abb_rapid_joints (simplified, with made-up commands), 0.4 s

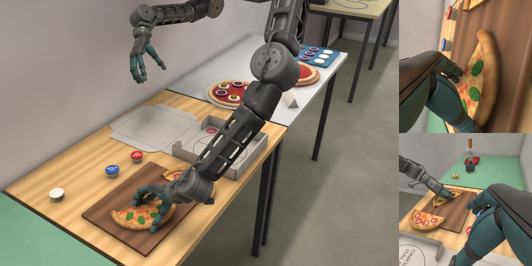R joints -36 13 1 134 51 -66 -8, 282 -123 276, -20 54 -82, 93 36 2, 96, tips 15 -12 123, 21 106 124, 4 106 125, -13 107 122. L joints 38 29 -84 37 -21 39 11, 540 239 25, 57 -13 -81, 20 98 -2, 95, tips 13 7 124, 20 -105 124, 4 -101 125, -12 -96 122. Torso joints 612. Base. Camera 870 926 811, -50 -66 -55, -80 60 0
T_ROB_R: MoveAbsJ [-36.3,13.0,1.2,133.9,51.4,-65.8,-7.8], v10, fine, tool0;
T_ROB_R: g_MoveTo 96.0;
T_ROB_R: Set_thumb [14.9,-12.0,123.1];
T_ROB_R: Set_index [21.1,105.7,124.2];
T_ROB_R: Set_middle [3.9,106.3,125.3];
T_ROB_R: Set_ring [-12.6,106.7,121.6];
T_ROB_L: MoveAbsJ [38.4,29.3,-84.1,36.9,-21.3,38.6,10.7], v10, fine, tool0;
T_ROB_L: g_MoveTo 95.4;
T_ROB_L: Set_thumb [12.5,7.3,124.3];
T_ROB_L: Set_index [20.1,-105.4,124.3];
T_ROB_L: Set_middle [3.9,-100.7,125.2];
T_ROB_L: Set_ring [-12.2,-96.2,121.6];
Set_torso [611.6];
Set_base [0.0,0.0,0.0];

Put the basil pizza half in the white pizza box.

T_ROB_R: MoveAbsJ [-36.4,13.0,1.3,133.9,51.4,-65.8,-7.8], v10, fine, tool0;
T_ROB_L: MoveAbsJ [41.7,42.3,-88.2,61.2,-23.7,26.6,20.4], v300, fine, tool0;
T_ROB_L: g_MoveTo 75.7;
T_ROB_L: Set_thumb [15.0,-2.5,126.7];
T_ROB_L: Set_index [21.0,-95.3,127.3];
T_ROB_L: Set_middle [4.0,-98.6,125.4];
T_ROB_L: Set_ring [-12.3,-95.5,121.7];
